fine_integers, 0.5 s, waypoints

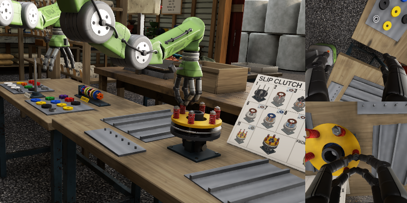R 598 -273 988, 0 0 -100, 37 93 0, 10, tips 18 -13 145, 18 13 145, -18 4 145, -18 -5 145. L 622 416 1036, 1 0 -100, 100 9 1, 126, tips 19 74 147, 18 -74 147, -18 -74 146, -18 74 147. Base. Camera -482 -799 1250, 83 52 -22, 54 -84 6
59767,-27283,98845,-5913,-30853,21,998,1828,-1293,14516,1842,1305,14515,-1842,380,14509,-1842,-523,14518,62215,41588,103589,21187,23137,58,12610,1855,7355,14680,1842,-7411,14684,-1842,-7443,14636,-1842,7405,14671,0,0,0

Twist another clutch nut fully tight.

59673,-27510,98955,-8079,-30336,79,0,1844,1737,12627,1842,-2965,11509,-1842,-3640,11111,-1842,3548,11205,62220,41643,103560,21187,23135,55,12610,1830,7284,14756,1842,-7343,14697,-1842,-7451,14630,-1842,7464,14618,-11,-11,-1
